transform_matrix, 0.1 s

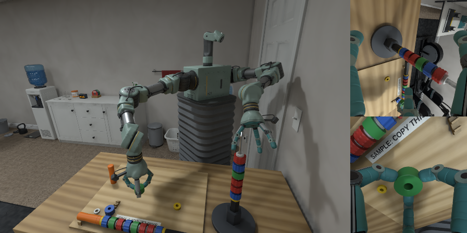R 374 -630 124, 0 0 -100, -95 31 0, 35, tips 0 -26 132, 22 12 132, -22 12 132. L 582 -202 297, 52 -36 -78, 84 2 55, 142, tips 0 82 147, 71 -41 147, -71 -41 147. Base. Camera 968 -763 671, -82 44 -35, 48 87 -4
right matrix: -0.310 -0.951 0.004 0.374 -0.951 0.310 -0.002 -0.630 0.000 -0.005 -1.000 0.124; gripper: 0.035; thumb: 0.000 -0.026 0.132; index: 0.022 0.012 0.132; middle: -0.022 0.012 0.132
left matrix: 0.185 0.836 0.517 0.582 0.931 0.018 -0.364 -0.202 -0.313 0.549 -0.775 0.297; gripper: 0.142; thumb: 0.000 0.082 0.147; index: 0.071 -0.041 0.147; middle: -0.071 -0.041 0.147
base: 0.000 0.000 0.000

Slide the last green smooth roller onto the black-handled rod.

right matrix: -0.343 -0.939 -0.003 0.405 -0.939 0.343 0.005 -0.591 -0.004 0.004 -1.000 0.183; gripper: 0.021; thumb: 0.000 -0.021 0.129; index: 0.013 0.008 0.128; middle: -0.013 0.008 0.128
left matrix: 0.185 0.837 0.516 0.582 0.931 0.019 -0.364 -0.202 -0.314 0.548 -0.775 0.296
